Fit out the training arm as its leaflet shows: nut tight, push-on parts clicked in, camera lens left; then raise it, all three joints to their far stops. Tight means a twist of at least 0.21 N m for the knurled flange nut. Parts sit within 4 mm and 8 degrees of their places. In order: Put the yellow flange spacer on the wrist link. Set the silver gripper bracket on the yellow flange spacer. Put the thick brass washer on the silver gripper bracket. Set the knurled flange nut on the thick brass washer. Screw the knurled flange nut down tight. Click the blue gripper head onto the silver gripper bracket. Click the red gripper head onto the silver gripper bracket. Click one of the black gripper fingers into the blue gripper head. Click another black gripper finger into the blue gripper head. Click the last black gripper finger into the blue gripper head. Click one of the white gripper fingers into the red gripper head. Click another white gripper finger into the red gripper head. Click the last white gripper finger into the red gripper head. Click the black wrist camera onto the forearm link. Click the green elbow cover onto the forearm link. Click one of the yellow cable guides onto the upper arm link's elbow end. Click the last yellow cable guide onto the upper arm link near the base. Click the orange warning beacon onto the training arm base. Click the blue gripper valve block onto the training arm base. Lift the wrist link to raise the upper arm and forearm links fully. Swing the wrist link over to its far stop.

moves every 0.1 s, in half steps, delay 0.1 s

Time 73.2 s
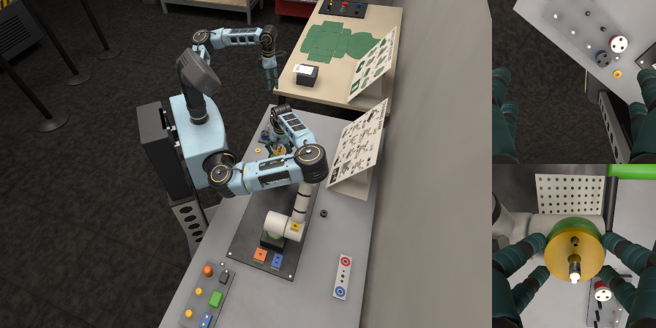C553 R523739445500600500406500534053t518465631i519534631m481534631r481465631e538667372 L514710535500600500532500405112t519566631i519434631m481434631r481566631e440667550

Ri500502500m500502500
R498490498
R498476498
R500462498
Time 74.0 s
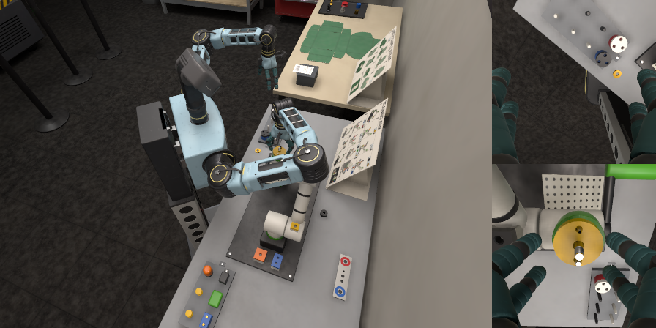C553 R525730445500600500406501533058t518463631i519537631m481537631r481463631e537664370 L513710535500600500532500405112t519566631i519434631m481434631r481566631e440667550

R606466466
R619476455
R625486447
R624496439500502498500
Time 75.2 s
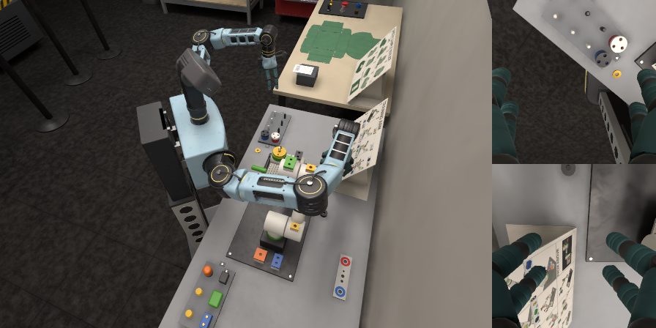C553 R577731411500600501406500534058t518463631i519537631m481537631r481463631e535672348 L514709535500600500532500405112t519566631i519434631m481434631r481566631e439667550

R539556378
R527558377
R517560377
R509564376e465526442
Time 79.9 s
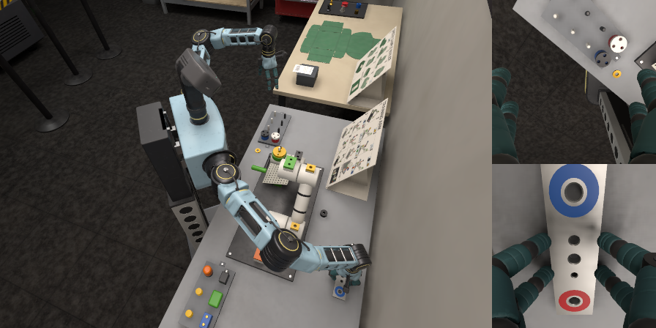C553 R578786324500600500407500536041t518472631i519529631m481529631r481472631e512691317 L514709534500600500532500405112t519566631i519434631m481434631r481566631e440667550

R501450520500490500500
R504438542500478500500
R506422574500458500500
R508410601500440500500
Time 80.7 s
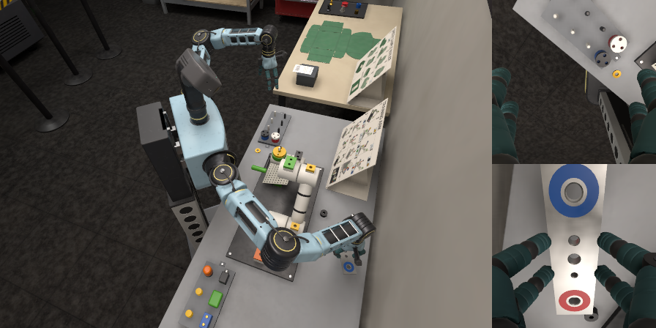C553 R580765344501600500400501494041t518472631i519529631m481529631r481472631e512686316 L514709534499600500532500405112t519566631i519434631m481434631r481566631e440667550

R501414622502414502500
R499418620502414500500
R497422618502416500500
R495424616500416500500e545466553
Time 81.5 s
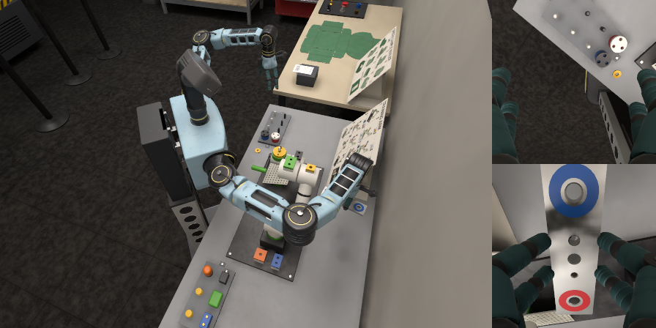C553 R580740382500600499446500416041t518472631i519529631m481529631r481472631e526677330 L514709534499600500532500405112t519566631i519434631m481434631r481566631e440668550

R478432613500416500500
R471432615500416500500
R463434616502416500500
R455436616502416502500
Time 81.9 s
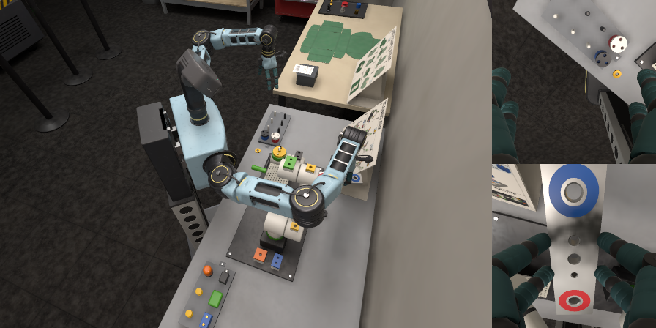C553 R577727404500600499498499400041t518472631i519529631m481529631r481472631e532672342 L514709534499600500532500405112t519566631i519434631m481434631r481566631e440668550

R443440615502416500500e520468577
R430446610500416500500
R410456603500416500500
R391468590500416500500
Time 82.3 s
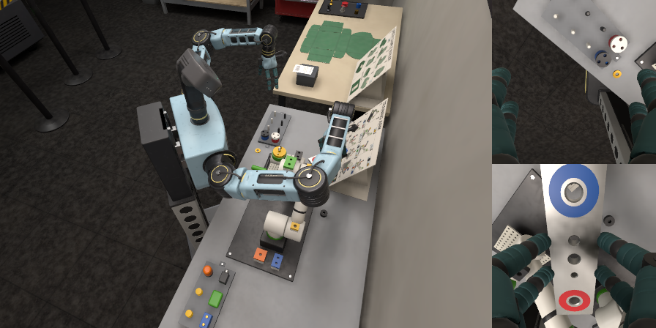C553 R569717424500600500546499411041t518472631i519529631m481529631r481472631e536667354 L514709535499600500532500405112t519566631i519434631m481434631r481566631e440668550

R370484569502418502500
R359500546502422502500
R367512522502434502500
R389518506502448502500e500500500
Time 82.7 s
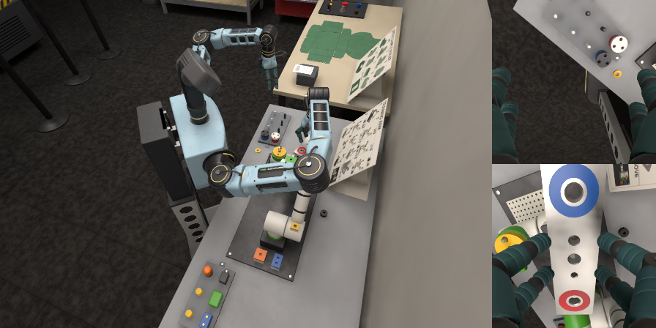C553 R549713437501600499582499443041t518472631i519529631m481529631r481472631e537665362 L514710535499600500532500405112t519566631i519434631m481434631r481566631e440668550

R428514496502468502500
hold
hold
R496500496
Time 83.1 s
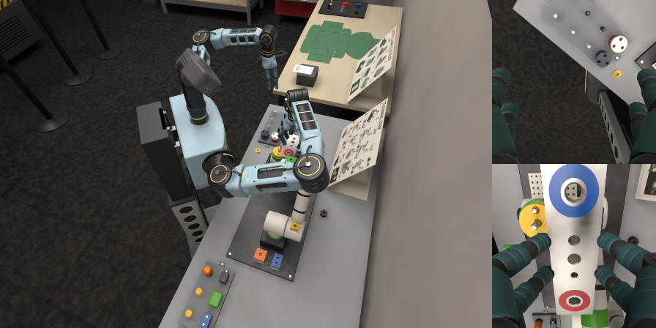C553 R535716438501600500593499464041t518472631i519529631m481529631r481472631e537665362 L513709535500600500532500405112t519566631i519434631m481434631r481566631e440668550

hold
hold
R482506507
R465516518
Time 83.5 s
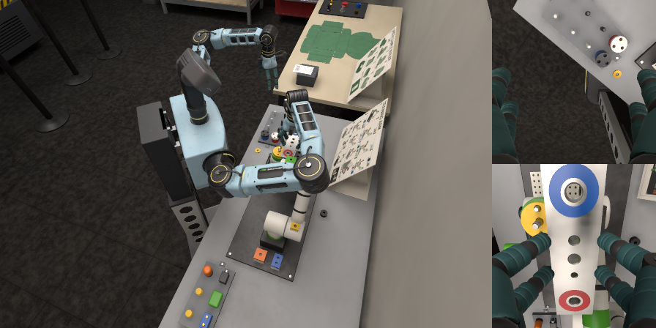C553 R534716438500600500593500464041t518472631i519529631m481529631r481472631e537665361 L514710535500600500532500405112t519566631i519434631m481434631r481566631e440668550

R450528527
R444536531
R448544527
R459548522500498500500
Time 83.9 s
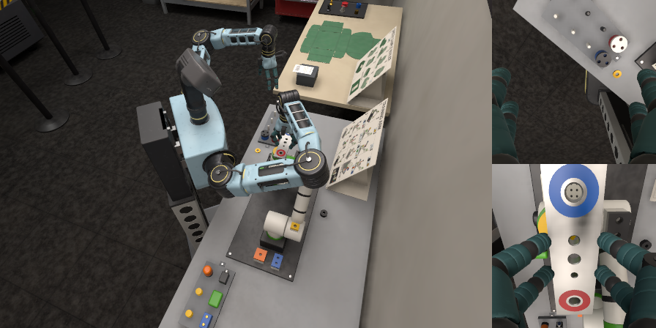C553 R527721443500600500593500464041t518472631i519529631m481529631r481472631e537665366 L514710535500600500532500405112t519566631i519434631m481434631r481566631e440668550

R475544513
R486536505
R494520500
hold
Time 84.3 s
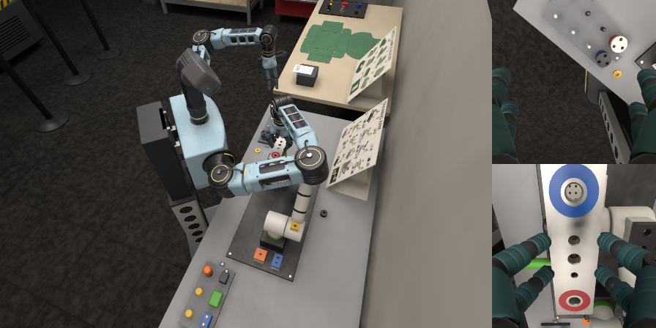C553 R522728445500600500593500465041t518472631i519529631m481529631r481472631e538668371 L514710535500600500532500405112t519566631i519434631m481434631r481566631e440668550

hold
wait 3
R500500496
R500500494
hold
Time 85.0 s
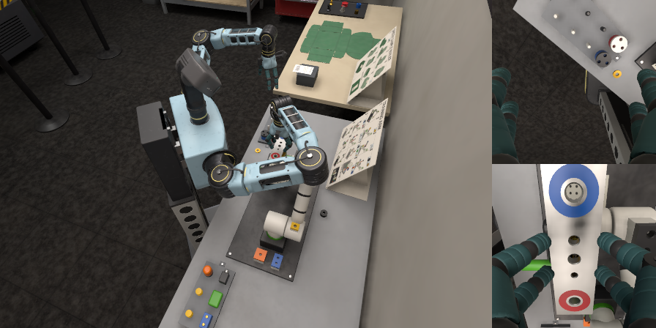C553 R522729445500600500594500465041t518472631i519529631m481529631r481472631e538668371 L514710535500600500532500405112t519566631i519434631m481434631r481566631e440668550

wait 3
R498498498
R498500500502502500500
R498504500
R498508498
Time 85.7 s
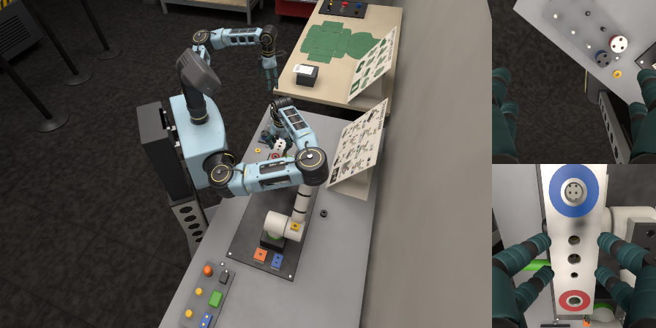C553 R522729445500600500593500465041t518472631i519529631m481529631r481472631e539669370 L514710535500600500532500405112t519566631i519434631m481434631r481566631e440668550

R498512498
R498512498
R498512498
R498512498
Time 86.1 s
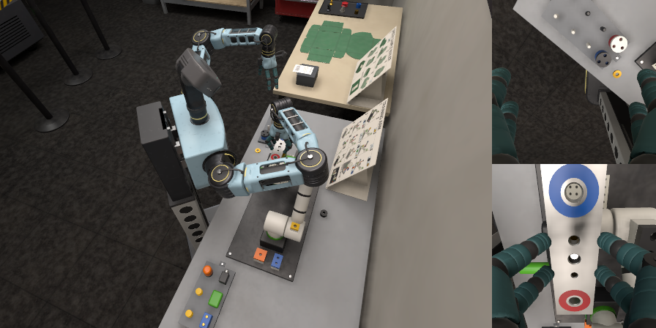C553 R522731445500600500593500464041t518472631i519529631m481529631r481472631e539670371 L514710535500600500532500405112t519566631i519434631m481434631r481566631e440668550

R498512498
R498512498
R498512496
R498514496
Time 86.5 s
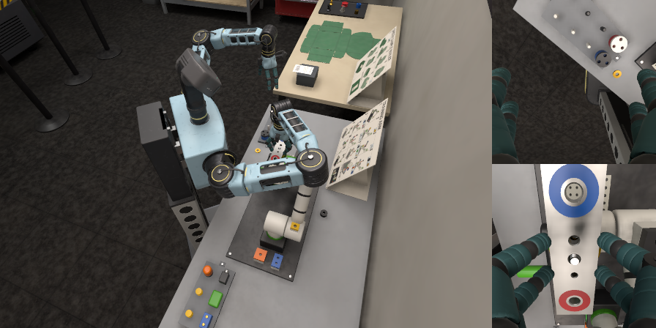C553 R522734445500600501593500464041t518472631i519529631m481529631r481472631e539671371 L514710535500600500532500405112t519566631i519434631m481434631r481566631e440668550

R498514496t500510498i500481494
R498512498
hold
hold
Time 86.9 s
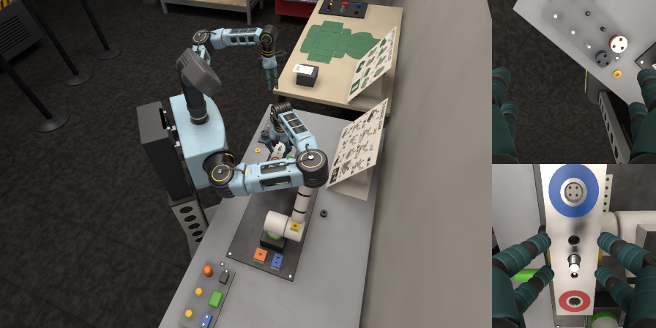C553 R522736445500600500593500464041t518472631i519529631m481529631r481472631e539672371 L514710535500600500532500405112t519566631i519434631m481434631r481566631e440668550

hold
Rt500508498i500485496m500486496r500513496
R498502498t500503499i500495499m500495499r500505499
Rt500499500i500501500m500501500r500499500
Rt500497500i500503500m500503500r500497500
Rt500495500i500505500m500505500r500495500
Rt500492500i500508500m500508500r500492500
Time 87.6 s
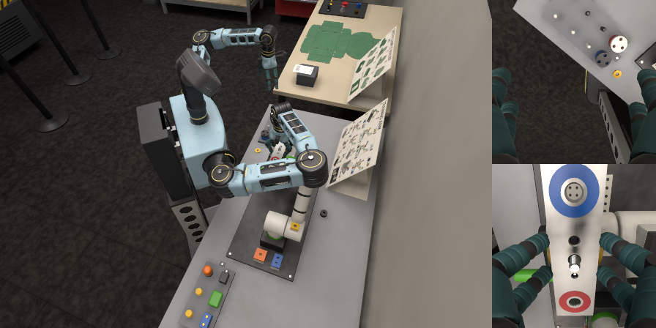C553 R522736445500600500593500464044t518470631i519531631m481531631r481470631e539672371 L513710535500600500532500405112t519566631i519434631m481434631r481566631e440668550

Ri500506500m500506500
hold
Rt500499500i500501500r500498500
R498490496 L488498493
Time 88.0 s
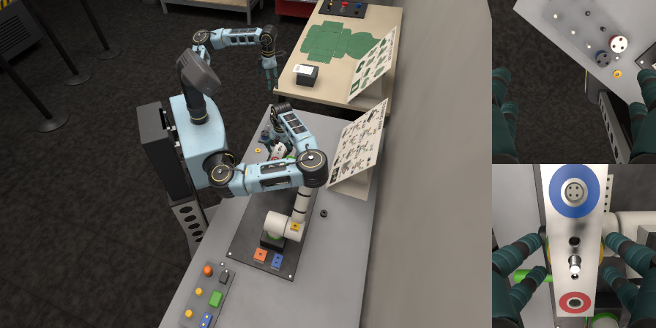C553 R522736445500600500593500464058t518463631i519537631m481537631r481463631e539672371 L514710535500600500532500405112t519566631i519434631m481434631r481566631e440668550

R498476496 L473498488
R504458494e494478494 L449498481
R513444489 L427498472
R531430476 L422498470
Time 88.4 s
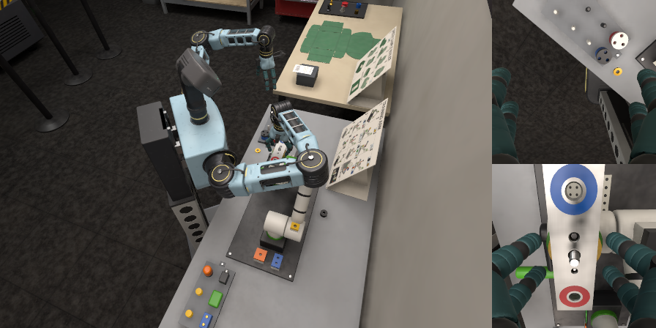C553 R523733445500600501593500464058t518463631i519537631m481537631r481463631e539670370 L510709534500600500532500405112t519566631i519434631m481434631r481566631e436669550

R554420461 L429498472
R573416444 L449498479
R586418435
R588420429
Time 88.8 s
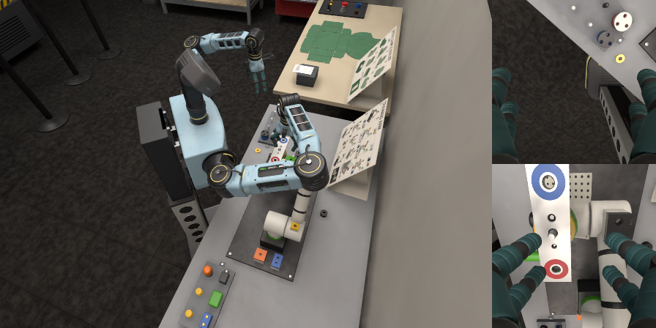C553 R530721440500600501593500464058t518463631i519537631m481537631r481463631e537666363 L498709529500600500532500405112t519566631i519434631m481434631r481566631e428675551

R588424425
R589428421e481488447
R587430415e481488451
R583434409e481492453
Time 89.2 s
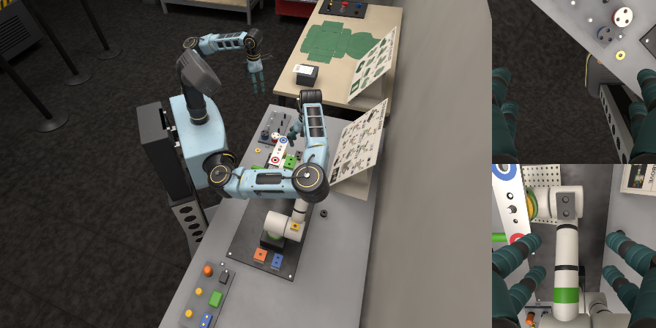C553 R545708428500600501593501464058t518463631i519537631m481537631r481463631e534665352 L497709529500600500532500405112t519566631i519434631m481434631r481566631e427675551

R582438402498500498500e481494455
R576446396 L498500498
R570452390
R559462381
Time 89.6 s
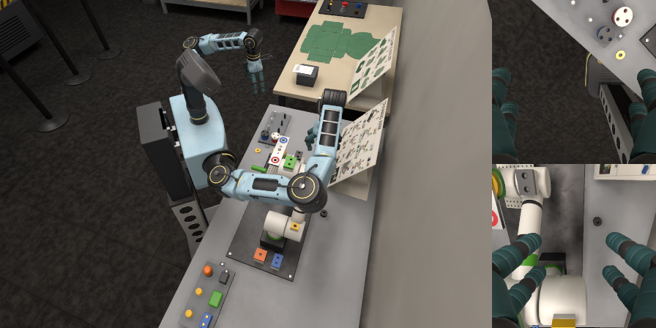C553 R559697413500600501593501464058t518463631i519537631m481537631r481463631e531664344 L497709529500600500532500405112t519566631i519434631m481434631r481566631e427675551

R545472372
R526488365
R506506364
R486524367
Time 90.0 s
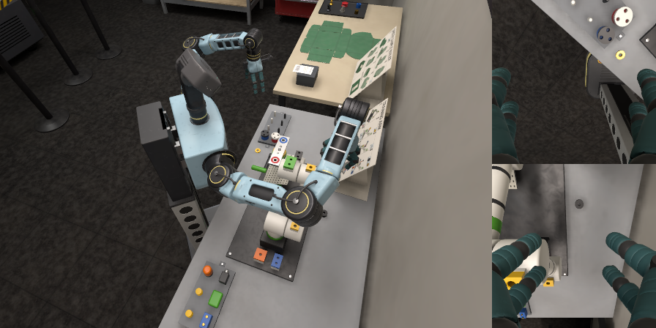C553 R568692392500600501593501464058t518463631i519537631m481537631r481463631e526666334 L497710529500600500532500405112t519566631i519434631m481434631r481566631e427675551

R467540372
R453554381
R442564391
R434572400
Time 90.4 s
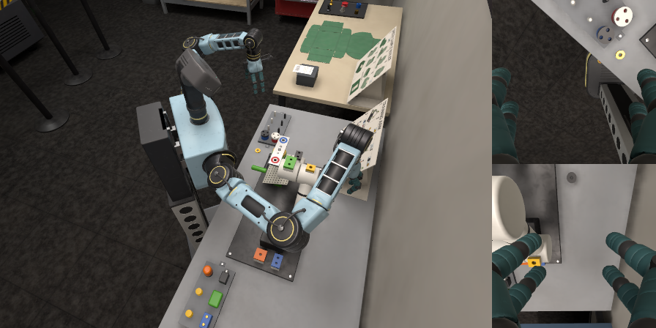C553 R565696373501600501593500464058t518463631i519537631m481537631r481463631e515674320 L497709529500600500532500405112t519566631i519434631m481434631r481566631e427675551

R427576408
R423580413
R421584417e386560457
R420586423e382562467
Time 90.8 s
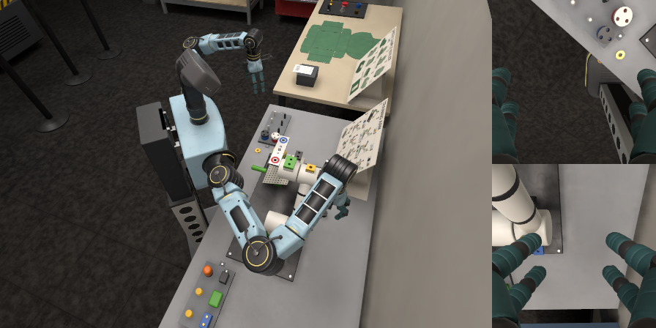C553 R553710355501600501593499464058t518463631i519537631m481537631r481463631e498684308 L497709529499600500532500405112t519566631i519434631m481434631r481566631e427675551

R418588427e373550477
R418588431e367524486
R418590433e362498496
R420584435e367492507
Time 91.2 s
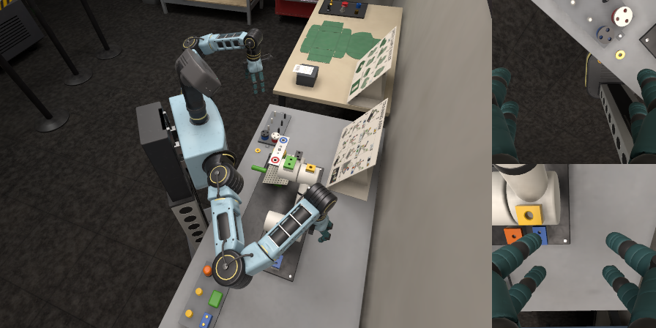C553 R540725342501600501593500464058t518463631i519537631m481537631r481463631e477692304 L497709529499600500532500405112t519566631i519434631m481434631r481566631e427675551

R425578442
R440560455
R463536474
hold
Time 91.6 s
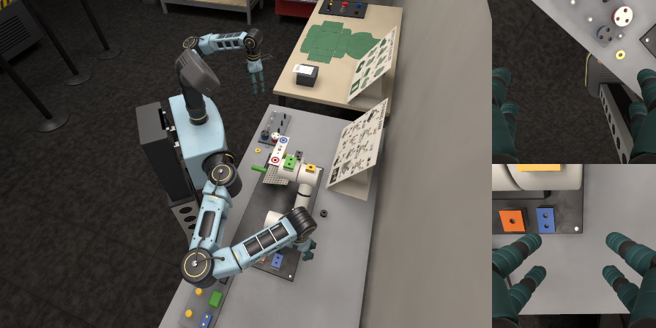C553 R529737333501600501593500464058t518463631i519537631m481537631r481463631e456692305 L497709529499600500532500405112t519566631i519434631m481434631r481566631e427675551

hold
hold
hold
hold
hold
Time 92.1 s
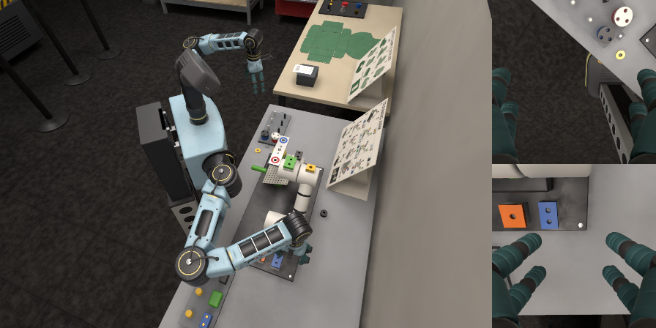C553 R525740331500600500593500464058t518463631i519537631m481537631r481463631e453691306 L497709529500600500532500405112t519566631i519434631m481434631r481566631e427675551

L496498500
hold
hold
R498500500
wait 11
L497522486t500488500i500512500m500512500r500488500
L496548472
L495580454t500489500i500511500m500511500r500489500
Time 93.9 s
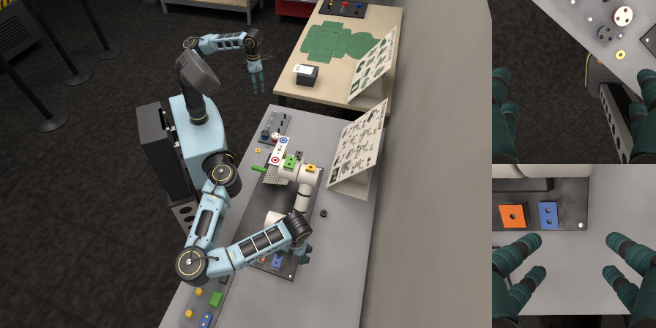C553 R525740331500600500593500464058t518463631i519537631m481537631r481463631e453691306 L497710528500600500532500405112t519564631i519436631m481436631r481564631e427675551

L493602440t500489499i500510499m500510499r500490499
L492616431t500489499i500511500m500511500r500489500
L492622429t500489494i500511496m500511496r500489496e518510503
L492624427t500486486i500512489m500512489r500488489e532502502
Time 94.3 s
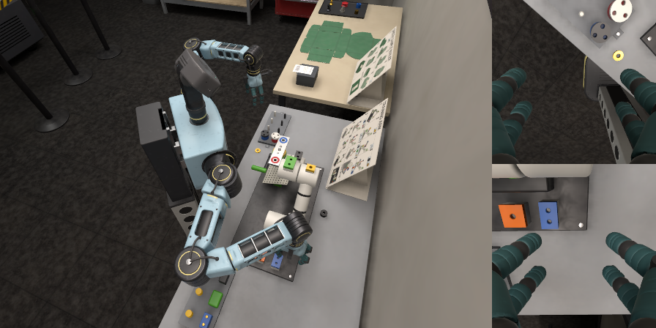C553 R525740331500600500593500464058t518463631i519537631m481537631r481463631e453691306 L496725520499600500533501405082t519548631i519450631m481450631r481550631e428678552

L492624427t500484483i500515485m500515485r500485485
L492624429t500487486i500515484m500515484r500485484
L492622427t500495494i500512487m500512487r500488487e568518500
L492622427t500497496i500505494m500505494r500495494
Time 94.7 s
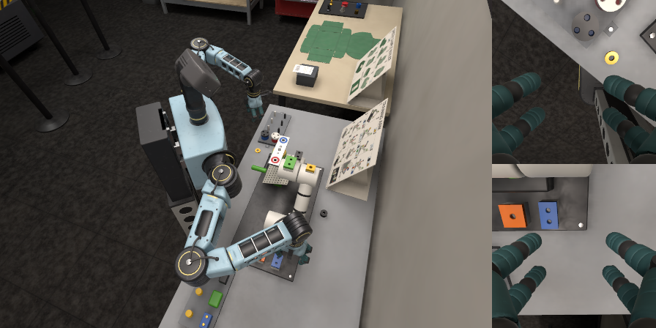C553 R525740331500600500593500464058t518463631i519537631m481537631r481463631e453692306 L495747508499600501533501405047t519530615i519467619m481467619r481533619e435678552

L492624427t500498498i500503496m500503496r500497496e587540491
L492624427t500497499i500504499m500504499r500496499e591550485
L492620427t500491495i500514493m500514493r500486493
L492606435498500496500t500496498i500505498m500505498r500495498
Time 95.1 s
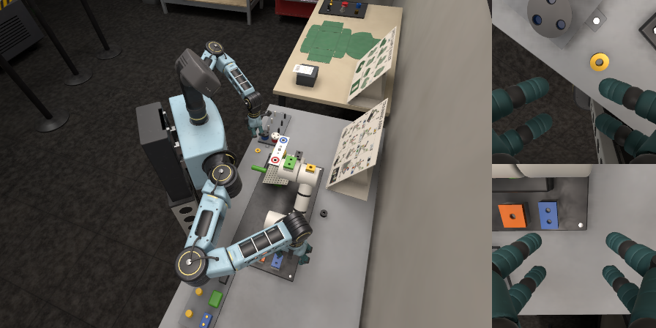C553 R525740331500600500593500464058t518463631i519537631m481537631r481463631e453692306 L494767496498600501533501405038t519527611i519473612m481473612r481527612e451683550

L493586448t500493495i500511494m500511494r500489494
L494554468t500505502i500493502m500493502r500507502
hold
hold
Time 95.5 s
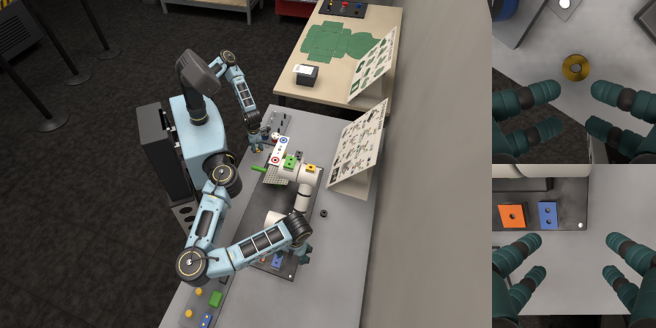C553 R526741331500600500593500464058t518463631i519537631m481537631r481463631e453692306 L494783487499600501532501405022t519520608i519482607m481482607r481518607e462691546

hold
hold
hold
hold
hold
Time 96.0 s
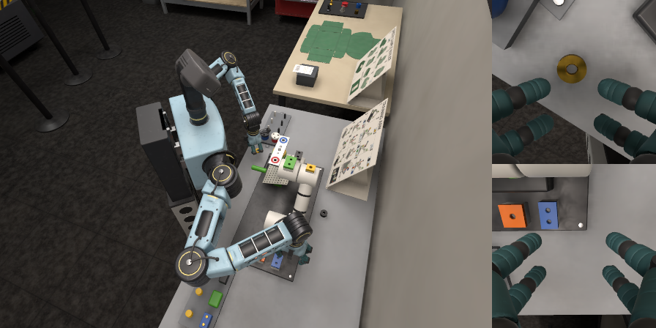C553 R525741331500600501593500464058t518463631i519537631m481537631r481463631e453692306 L493784486500600500533500405036t519526611i519474610m481474610r481526610e463692546

L500500502
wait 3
L498516502
L496532504
L496538504
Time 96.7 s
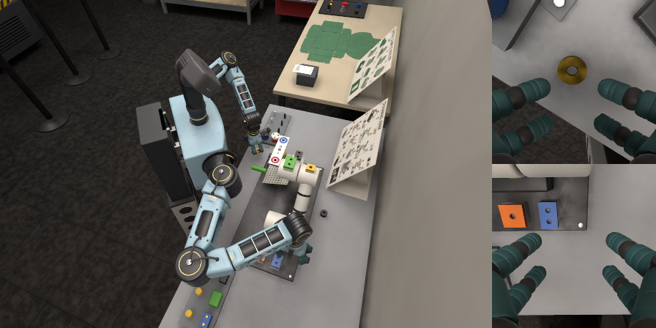C553 R525741331500600501593500464058t518463631i519537631m481537631r481463631e453692306 L494784486500600500533500405036t519526611i519474610m481474610r481526610e463692546

L496530502
L498518502
hold
hold
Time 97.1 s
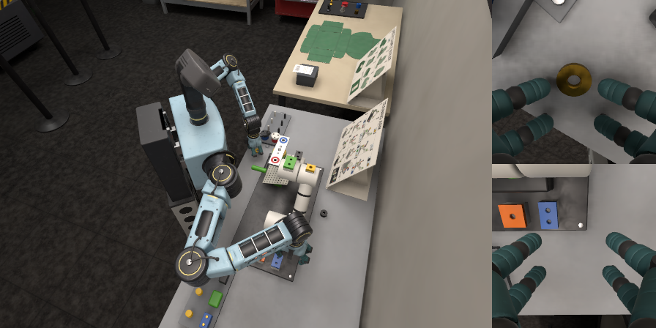C553 R526741331500600501593500464058t518463631i519537631m481537631r481463631e453692306 L493790487500600500532500405036t519526611i519474610m481474610r481526610e464695545

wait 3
L498500500
L498502500
Lt500496499i500505499m500505499r500495499
Lt500490499i500511499m500511499r500489499
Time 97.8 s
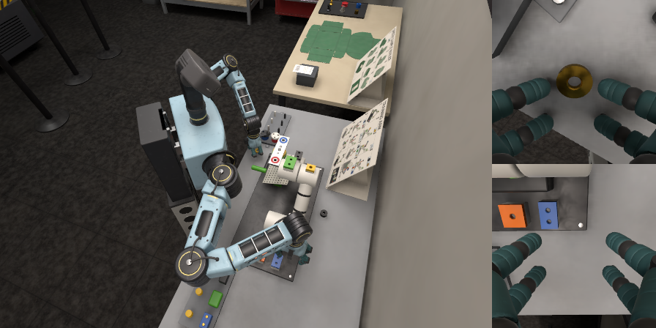C553 R525741331500600501593500464058t518463631i519537631m481537631r481463631e453692306 L493791487500600500533500405036t519526611i519474610m481474610r481526610e464695545

Lt500490499
Lt500489499i500511499m500511499r500489499
Lt500498498i500503498m500503498r500497498
Lt500497497i500505496m500504497r500496497
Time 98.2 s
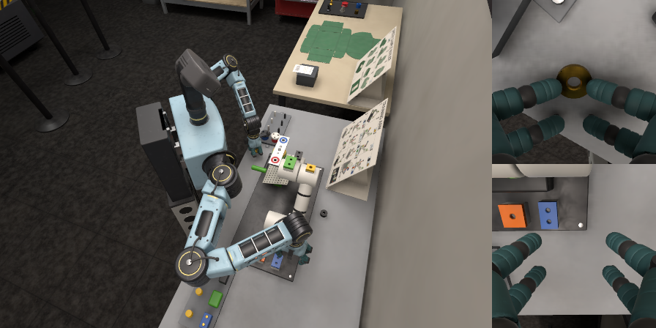C553 R525741331500600501593500464058t518463631i519537631m481537631r481463631e453692306 L493790487500600500532500405018t519517610i519483610m481485609r481515609e464695545

hold
Lt500495498i500507496m500503498r500497498
Li500507497
hold
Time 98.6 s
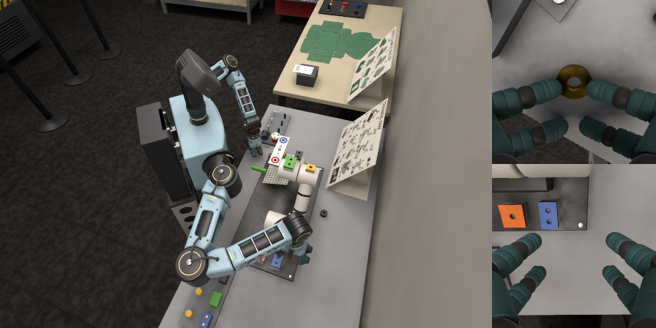C553 R525741331500600501593500464058t518463631i519537631m481537631r481463631e453692306 L493791487500600500533500405018t519517609i519483609m481488607r481512607e464695545

hold
hold
L498486500
L498468500
L500438496
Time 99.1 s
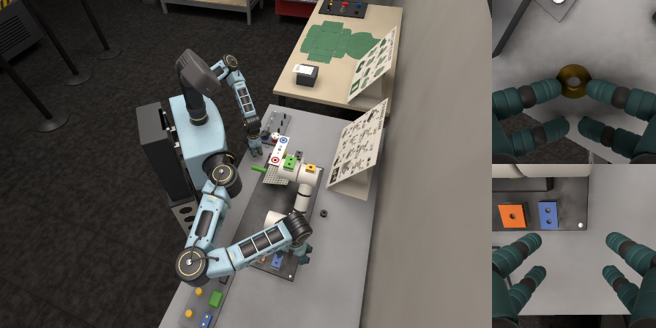C553 R525741331500600501593500464058t518463631i519537631m481537631r481463631e453692306 L493790487500600500533500405018t519517610i519483610m481489606r481511606e464695545

L501414488
L505392476
Re500498500 L508380462500500502500e512448497
L513374451e529442488
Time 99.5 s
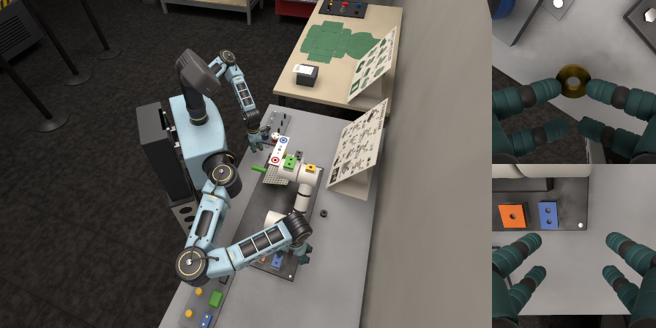C553 R525741331500600500593500464058t518463631i519537631m481537631r481463631e453692306 L494780486501600500533500405018t519516610i519482610m481489606r481511606e462690546

L515376443
L518380435
L522382429
L528386423
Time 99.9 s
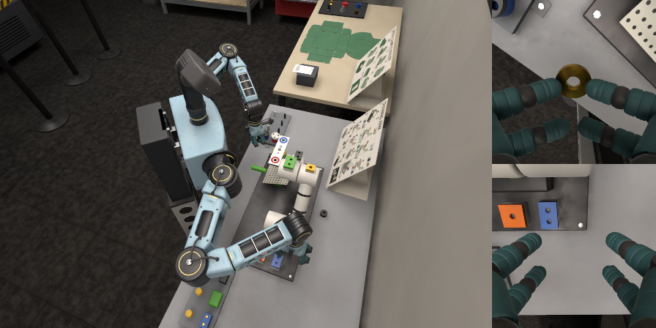C553 R525741331500600500593500464058t518463631i519537631m481537631r481463631e453692306 L497757476500600500533500406018t519516610i519483610m481489606r481511606e467681544

L533392418
L539398412e568446432
L545404408e566448424
L555412407e565454416
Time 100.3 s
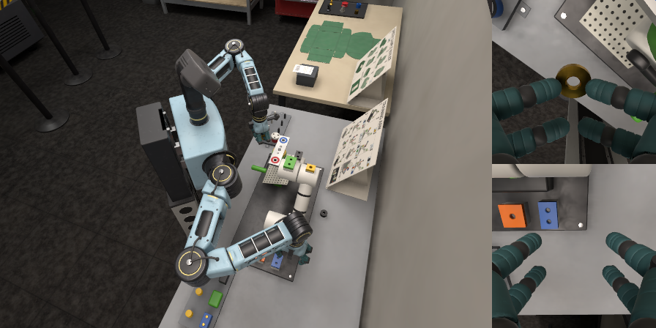C553 R526741331500600500593500464058t518463631i519537631m481537631r481463631e453692306 L503738463500600501533501406018t519516610i519483610m481489606r481511606e478672534

L561422407e559464413
L559438421
L550454439
L530472464
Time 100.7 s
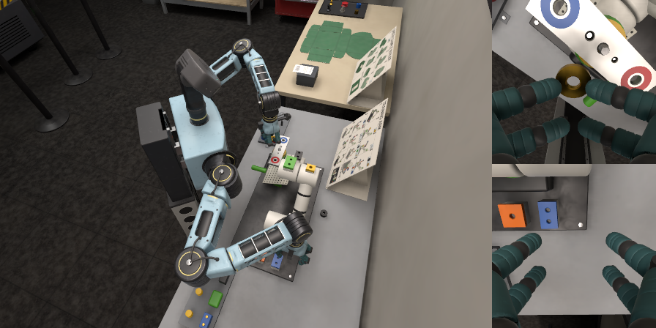C553 R526741331500600500593500464058t518463631i519537631m481537631r481463631e453692306 L513725448499600501533501406018t519516610i519482610m481489606r481511606e488665520

L513486483
hold
hold
hold
